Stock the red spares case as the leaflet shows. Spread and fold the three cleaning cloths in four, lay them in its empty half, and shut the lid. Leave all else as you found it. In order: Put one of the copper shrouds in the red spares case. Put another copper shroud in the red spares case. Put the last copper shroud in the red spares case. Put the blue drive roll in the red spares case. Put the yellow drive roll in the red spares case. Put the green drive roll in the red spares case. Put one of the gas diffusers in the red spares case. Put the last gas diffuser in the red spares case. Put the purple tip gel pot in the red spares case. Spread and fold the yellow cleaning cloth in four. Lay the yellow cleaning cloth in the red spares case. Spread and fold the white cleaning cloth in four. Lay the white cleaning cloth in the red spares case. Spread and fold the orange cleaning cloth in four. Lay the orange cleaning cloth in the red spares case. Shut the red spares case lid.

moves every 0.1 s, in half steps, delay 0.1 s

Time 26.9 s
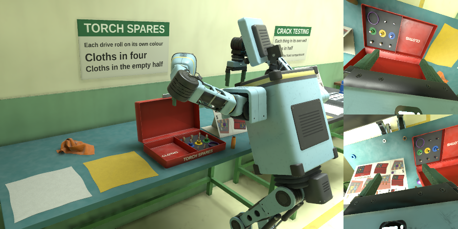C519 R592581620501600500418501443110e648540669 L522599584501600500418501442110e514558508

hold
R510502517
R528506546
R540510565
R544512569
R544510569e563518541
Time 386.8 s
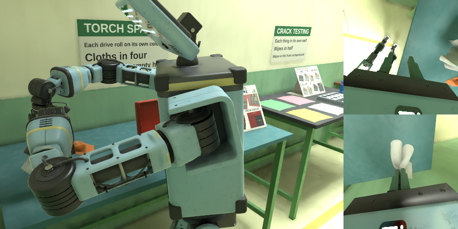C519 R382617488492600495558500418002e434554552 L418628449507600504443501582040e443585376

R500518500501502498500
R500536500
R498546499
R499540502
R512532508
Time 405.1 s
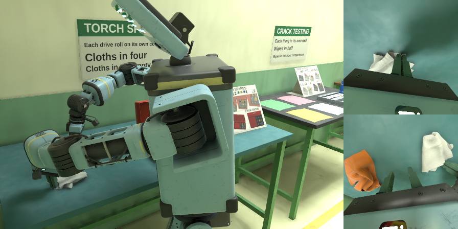C519 R397644537490599499512500401037e451564592 L387664492505597524402500521003e433591423

R463500481500510492500 L502482482
R464500479499510494500 L505480481498500501500
R458506469499514494500 L515484471496500501500
R454510458499518494500 L526488459494500501500
R451512449500518492500 L530488452494500501500
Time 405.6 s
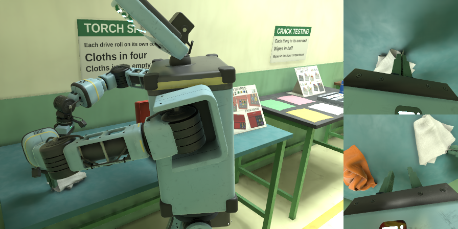C519 R386645530496600499501500400037e443565582 L390660486504598520402500521002e431588415

R452512450499518494500 L530488454494500501500
R471516458501514496500 L533494465494500501500
R489520469500510500500 L536500478492500500500
R496520472500508502500 L539502485492500500500
R499520471500508500500 L539502485494500501500
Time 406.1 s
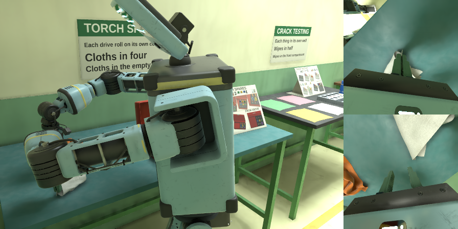C519 R378649519500600500488500401037e435570566 L399658476503599514402500521002e430586402

R499520469500506500500 L537502482496500501500
R497518470500506500500 L535502484496500501500
R498510483 L521500491496500501500
hold
hold
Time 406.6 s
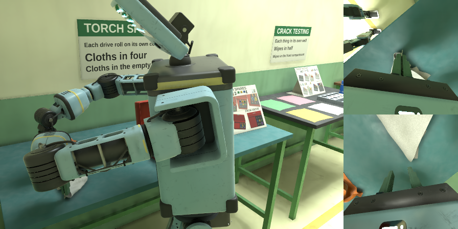C519 R378653512500600500483500401037e433573560 L407658472502599510402500520002e430585397

hold
hold
hold
R500502498499514498503 L502500500509502506500
R500504498497528495500 L502498500515506514500
R501504496496532493500 L502496499519506517500
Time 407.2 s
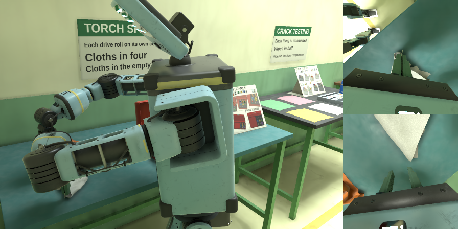C519 R378653512501600499476500403040e433573560 L407658473499599514402496522002e431585395

R501504496496530491500 L502494500519506517500
R501504496498530491500 L504496501519506517500
R501504496498532493500 L504496501519506517500
R501504496496532493500 L504496501519506517500
R501504496496532493500 L502494500517506514500
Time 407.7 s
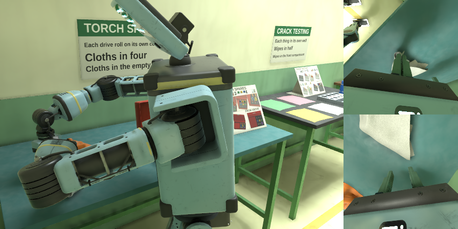C519 R378654511507600496451500413040e432575558 L408657473487595529405479525002e434587384

R505506489495530495500 L502496500510502509500
R509508481495532495500
R511510480495532497500
R509510480495532497500e500500502
R509510480495532497500
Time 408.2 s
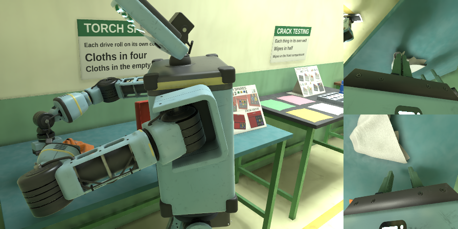C519 R380656507510599488425499433040e433577558 L409656473481591537408471524002e436589380

R509510478495532497500
R509510480495532497500
R509510480495530497500
R507506487497518497500
hold
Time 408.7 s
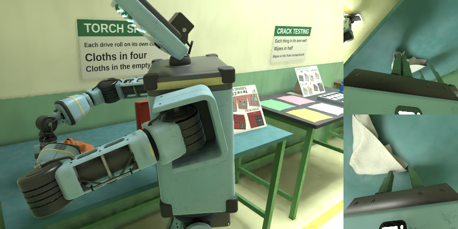C519 R382658502508598482410499456040e433578559 L409656473481591537408471524002e436589380

hold
hold
R502508499
R504516499
R507522498
R505520497
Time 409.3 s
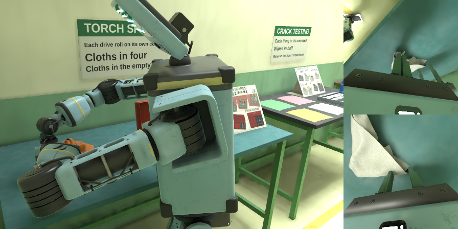C519 R383661502509598481409500458040e433579559 L409656473481591537408471524002e436589380

R505520497
R507518498
R504512499
R500504500500500500497
hold
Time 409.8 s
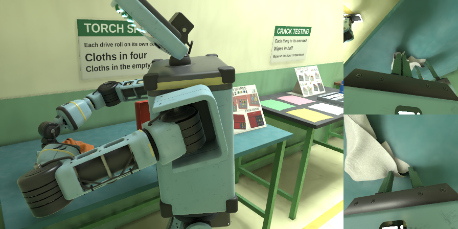C519 R384665501509598481409500458040e434582558 L409656473481591537408471524002e436589380

R500500500
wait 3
R500500500500500500503
hold
R500504500
R500504500500500500497
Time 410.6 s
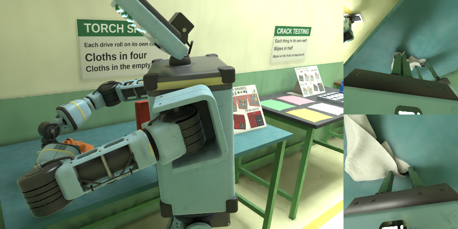C519 R384665501509598481409500458040e433582558 L409656473481591537408471524002e436589380

R500504498
R500504498
hold
R500504500
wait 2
R500504500500500500497
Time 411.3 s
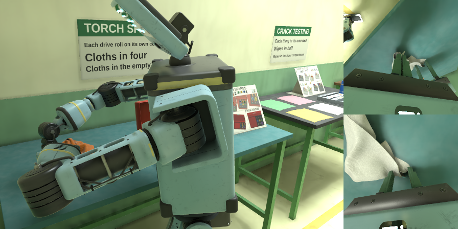C519 R384665501509598481409500458038e433582557 L409656473481591537408471524002e436589380

hold
R500504500500500500497
R500506500 L498500500
R500506500502500500497
hold
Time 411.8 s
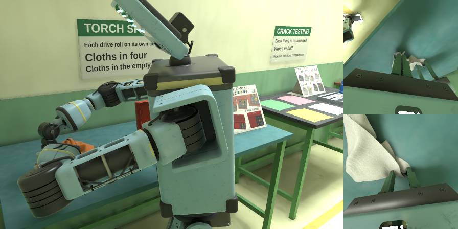C519 R384666501509598481409500458032e433582557 L409656473481591537408471524002e436589380

R500504500500500500497
hold
R500506500500500502497
hold
R500506500500500500497
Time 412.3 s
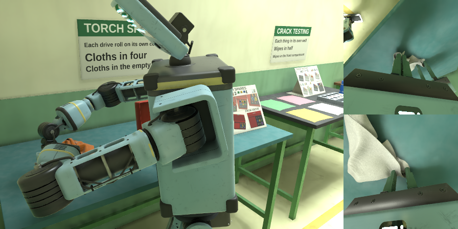C519 R384665501509598481409500458024e433582557 L409657473481591537408471524002e436589380

hold
R500504500500500500497
hold
R500506500500500500497
hold
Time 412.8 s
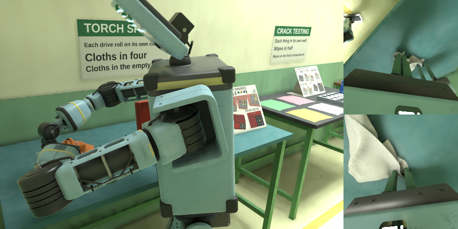C519 R384665501509598481409500458020e433582557 L409657473481591537408471524002e436589380

R500506500500500500497
hold
R502506500500500500497
L500500500
R502506500502500500497
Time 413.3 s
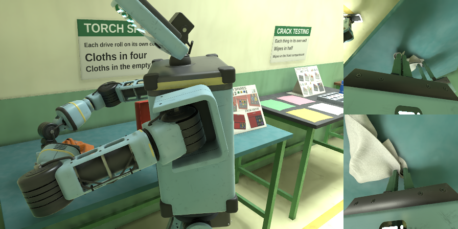C519 R384665501509598481409500458014e433582557 L409656473481591537408471524002e436589380

hold
R502506500500500500497
hold
R502506500500500500497
hold
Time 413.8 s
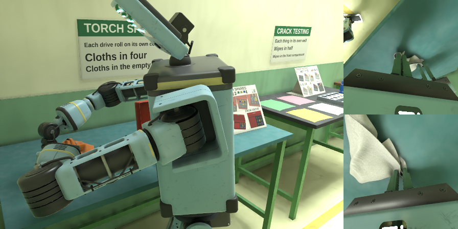C519 R384665501509598481409500458011e433582557 L409656473481591537408471524002e436589380

hold
hold
R500506500500500500497
R500504500500500500507
R502506500500500500497
hold
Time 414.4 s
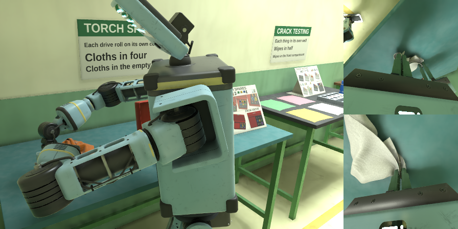C519 R384665501509598481409500458007e433582557 L409656473481591537408471524002e436589380

hold
R502506500
hold
hold
R502506500500500498507
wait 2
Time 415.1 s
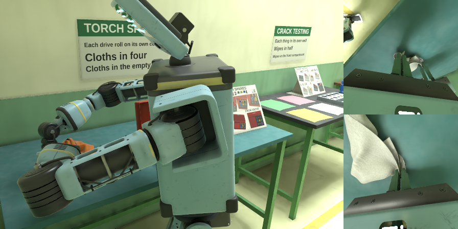C519 R384665501509598481409500458005e433582557 L409656473481591537408471524002e436589380

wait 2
R501478502502496500492 L500484498500502500500e497482497
R501448502502494500500 L501468494498502500500
R499428504500494500500 L502458492496502499500
R503432503500492498500 L506460493495504497500
R501426506500492498500 L501444496
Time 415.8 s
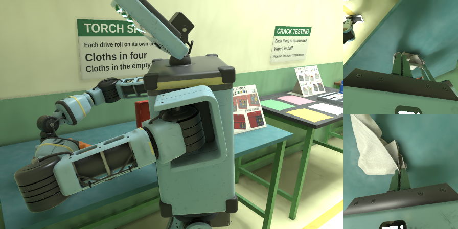C519 R384658501509598482411500455004e433577560 L409652472481591536408471526002e435584379

R497420505500492498500 L500428500496502499500
R494418507498490500500 L500420502494502499500e488448505
R496418507498490500500 L501418502495502497500e488446507
R496418507499490498500 L500420502495500497500e490450506
R497418505500490498500 L500422502495500497500e492454506
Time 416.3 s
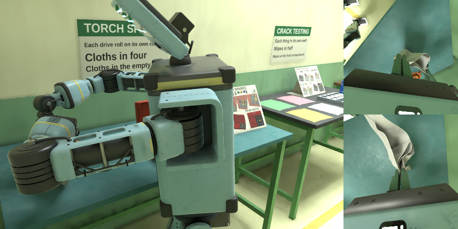C519 R383635503511598482415500448004e433566564 L409632471484593532408474529002e433573379

R495418505500490498500 L500420502e496452509
R494418507499490498500 L500418502497502497500
R496418507499492498500 L500420502495502497500
R497420505498492500500 L500422502495502497500
R495418505500490500500 L500420502496502499500
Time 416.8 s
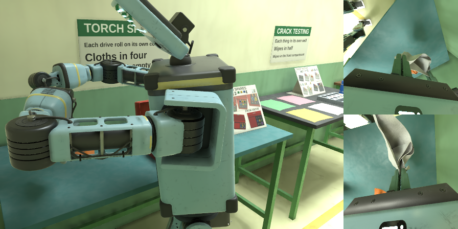C519 R382612505514597482420501440004e434556563 L409610472487595528408478531002e431560381

R497424505500490498500 L500424500496502499500
R497452503 L500454500
R500486502500498500500
hold
L500500500
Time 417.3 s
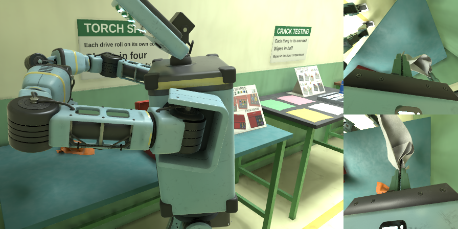C519 R381597506516597482423501436004e434550561 L409595472488596525408480533002e431552383

R500498500
hold
hold
hold
hold
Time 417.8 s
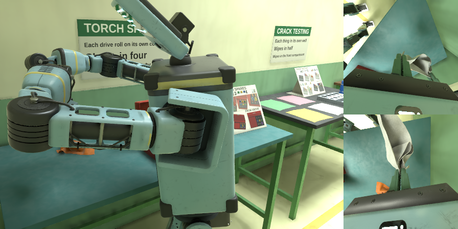C519 R381597506515597482423500436004e434549561 L409595472488596525408479533002e431552383

hold
R498502501 L498500500
hold
L498502501
hold
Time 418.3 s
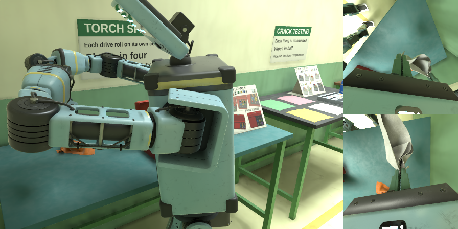C519 R381597506515597482423500436004e434550561 L409595472488596525408479533002e431552383

hold
hold
R502508507491500494500 L500484508502502500500
R505518514482502488500 L498468518505504503500
R506524520481504485500 L494462523505504505500
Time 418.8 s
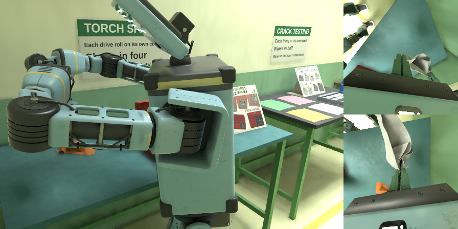C519 R381598506517597480424500436004e434550562 L409594473488596526408479533002e431552384

R506524516483504486500 L494462525505504503500
R510522511483502486500 L496462524507504504500
R513522507483502486500 L495462519507504506500
R516520502483502486500 L495464519507504506500
R517516498483502486500 L496464524507504504500
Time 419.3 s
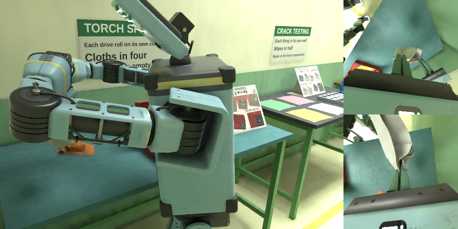C519 R383604510529589464421500438004e435558567 L407584479485594532410473535002e431548387

R519514496483502486500e506518516 L496462524505504503500
R522514493482502488500 L495464521505504503500
R527518484482502488500 L496474516505504503500
R529524474483502486500 L498482510
R531532464483504486500
